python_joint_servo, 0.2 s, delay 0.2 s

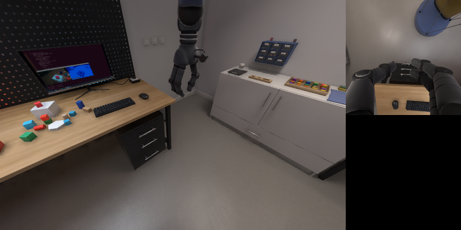R joints 142 22 -114 113 -69 43 46, 621 -28 1053, 0 0 -100, -68 74 0, 36, tips 0 -30 176, 15 28 178, -15 28 178. Torso joints 455. Base. Head 3 38. Camera 141 1 1283, 78 4 -62, 5 -100 0
arm.servo_j([2.481, 0.391, -1.987, 1.969, -1.210, 0.748, 0.796])
arm.gripper.move(0.036)
arm.move_thumb(0.000, -0.030, 0.176)
arm.move_index(0.015, 0.028, 0.178)
arm.move_middle(-0.015, 0.028, 0.178)
torso.move(0.455)
base.move(0.000, 0.000, 0.000)
head.move(0.051, 0.666)

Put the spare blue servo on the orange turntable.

arm.servo_j([2.482, 0.390, -1.987, 1.969, -1.210, 0.748, 0.796])
arm.gripper.move(0.035)
arm.move_middle(-0.015, 0.029, 0.178)
base.move(0.005, -0.005, -0.039)
